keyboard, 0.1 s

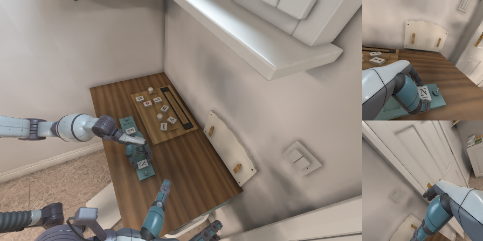R 56 432 93, 53 40 75, 78 10 -61, 119, tips 21 -14 152, 30 130 154, 6 130 155. L -126 822 378, 29 73 -62, -90 -2 -44, 27, tips 22 -25 153, 22 -90 155, 9 -56 79. Base. Camera 855, 7 78 62, 100 -9 0

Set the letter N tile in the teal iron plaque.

L> x16
